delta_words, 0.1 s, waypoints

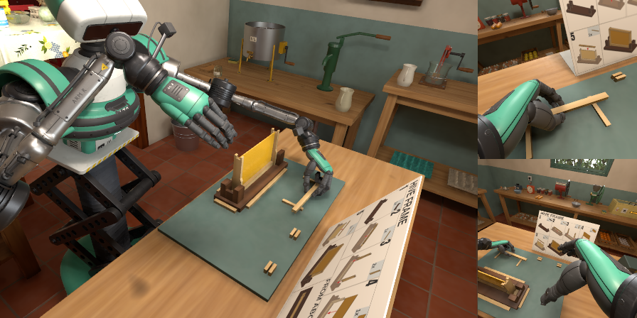R -43 296 576, 34 87 36, 82 -9 -57, 96, tips 15 -12 123, 21 106 124, 4 106 125, -13 107 122, -28 104 102. L 280 598 760, -25 89 -37, -83 0 56, 12, tips 15 -32 125, 24 -58 126, 6 -59 126, -10 -40 66, -21 -39 60. Base. Camera 629, 4 54 84, 100 -7 0

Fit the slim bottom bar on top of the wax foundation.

R right 0 cw 1 tipright 1t500500500 L right 1 tipaway 0 close 12t502481494i498508497m500506497r500500497l500500497 B500501500
